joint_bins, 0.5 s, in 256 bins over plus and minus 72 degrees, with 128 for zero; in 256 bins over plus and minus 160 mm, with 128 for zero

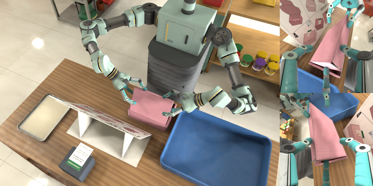R joints 90 40 -87 96 -71 67 -104, 502 -35 170, -9 76 -65, 63 -46 -63, 83, tips 0 -50 147, 42 24 146, -44 25 147. L joints 50 44 -27 116 -117 95 -92, 490 132 175, 24 -75 -61, -56 -62 55, 83, tips 0 49 147, 42 -24 147, -44 -26 147. Torso joints 283. Base. Camera 1029 279 1060, -50 -28 -82, -50 87 0

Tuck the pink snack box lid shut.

129 129 123 141 115 123 123 144 128 129 128 128 128 128 130 128 127 122 132 124 139 125 122 112 143 128 128 128 128 128 128 129 129 128 128 128 128 128
